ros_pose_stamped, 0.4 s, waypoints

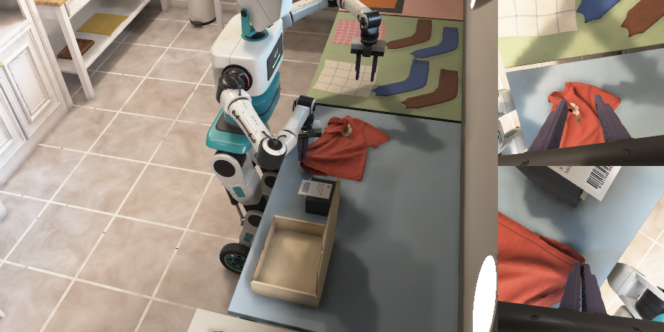R 288 -160 83, -6 0 -100, -92 -39 5, 4. L 462 217 233, 0 0 -100, 100 2 0, 49. Base. Camera 642 -1583 1452, -27 67 -69, 95 32 -7
right_pose: {position: {x: 0.2883, y: -0.1601, z: 0.0828}, orientation: {x: 0.834, y: -0.551, z: -0.024, w: 0.014}}
right_gripper: {position: 0.0044}
left_pose: {position: {x: 0.4624, y: 0.2175, z: 0.2333}, orientation: {x: -0.700, y: -0.714, z: 0.000, w: 0.001}}
left_gripper: {position: 0.0494}
base: {forward: 0.0000, left: 0.0000, turn_left: 0.000}

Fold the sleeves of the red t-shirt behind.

right_pose: {position: {x: 0.2743, y: -0.1603, z: 0.1055}, orientation: {x: 0.850, y: -0.524, z: -0.039, w: 0.026}}
right_gripper: {position: 0.0034}
left_pose: {position: {x: 0.4625, y: 0.2173, z: 0.2334}, orientation: {x: -0.700, y: -0.714, z: 0.000, w: 0.001}}
base: {forward: 0.0000, left: -0.0001, turn_left: 0.000}
